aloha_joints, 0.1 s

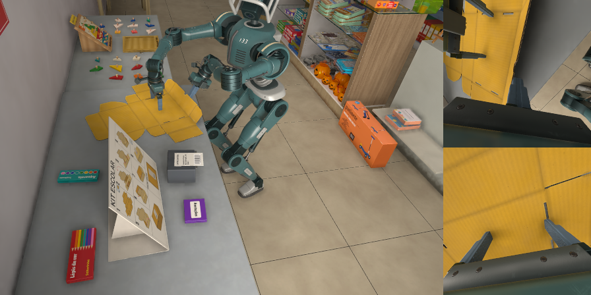R joints 84 13 -91 66 -95 85 -126, 547 -50 15, 1 0 -100, -2 -100 0, 110. L joints 95 23 -104 128 56 -82 23, 383 24 59, 49 -10 -87, -87 -6 -49, 0. Torso joints 289. Base. Camera 987 1356 972, -40 -65 -65, -88 47 7
[1.650, 0.398, -1.813, 2.240, 0.972, -1.426, 0.401, 0.00, 1.459, 0.223, -1.596, 1.150, -1.651, 1.480, -2.193, 1.00, 0.289, 0.000, 0.000, 0.000]

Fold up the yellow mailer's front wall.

[1.680, 0.410, -1.780, 2.111, 1.166, -1.442, 0.253, 0.00, 1.431, 0.218, -1.611, 1.132, -1.658, 1.461, -2.204, 1.00, 0.288, 0.000, 0.000, 0.000]
